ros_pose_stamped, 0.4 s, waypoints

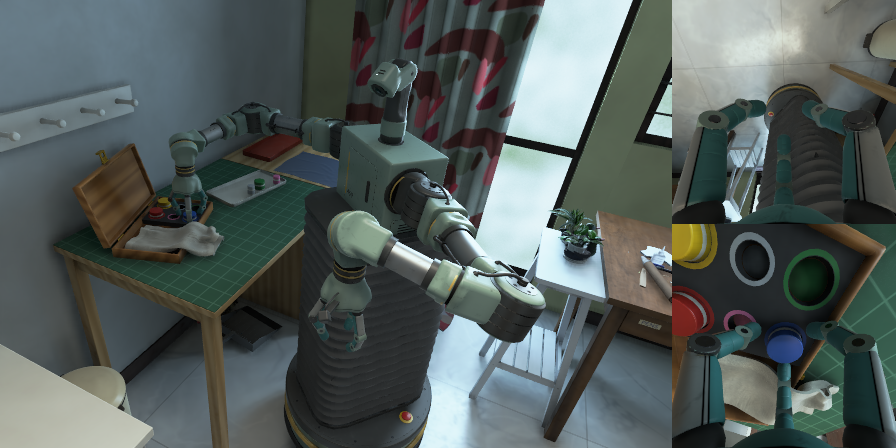R 501 -416 39, 0 0 -100, -79 61 0, 59, tips 0 -38 147, 32 19 147, -33 19 147. L 325 380 175, 0 0 -100, 93 -37 0, 48, tips 0 32 146, 28 -16 147, -28 -16 147. Base. Camera 656 945 817, -40 -76 -51, -91 42 8
right_pose: {position: {x: 0.5009, y: -0.4163, z: 0.0390}, orientation: {x: -0.439, y: 0.898, z: -0.001, w: 0.002}}
right_gripper: {position: 0.0593}
right_thumb: {thumb_x: 0.0000, thumb_y: -0.0378, thumb_z: 0.1468}
right_index: {index_x: 0.0323, index_y: 0.0186, index_z: 0.1468}
right_middle: {middle_x: -0.0327, middle_y: 0.0190, middle_z: 0.1469}
left_pose: {position: {x: 0.3246, y: 0.3802, z: 0.1751}, orientation: {x: -0.827, y: -0.562, z: -0.001, w: 0.000}}
left_gripper: {position: 0.0481}
left_thumb: {thumb_x: 0.0000, thumb_y: 0.0321, thumb_z: 0.1464}
left_index: {index_x: 0.0278, index_y: -0.0158, index_z: 0.1466}
left_middle: {middle_x: -0.0278, middle_y: -0.0160, middle_z: 0.1468}
base: {forward: 0.0000, left: 0.0000, turn_left: 0.000}

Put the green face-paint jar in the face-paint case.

right_pose: {position: {x: 0.4914, y: -0.4229, z: 0.0673}, orientation: {x: -0.443, y: 0.897, z: -0.001, w: 0.001}}
right_thumb: {thumb_x: 0.0000, thumb_y: -0.0380, thumb_z: 0.1467}
right_index: {index_x: 0.0326, index_y: 0.0186, index_z: 0.1467}
right_middle: {middle_x: -0.0324, middle_y: 0.0188, middle_z: 0.1469}
left_pose: {position: {x: 0.3246, y: 0.3802, z: 0.1752}, orientation: {x: -0.827, y: -0.562, z: -0.001, w: 0.000}}
left_gripper: {position: 0.0483}
left_thumb: {thumb_x: 0.0000, thumb_y: 0.0320, thumb_z: 0.1464}
left_index: {index_x: 0.0281, index_y: -0.0158, index_z: 0.1466}
left_middle: {middle_x: -0.0280, middle_y: -0.0161, middle_z: 0.1470}
base: {forward: 0.0000, left: 0.0001, turn_left: 0.000}
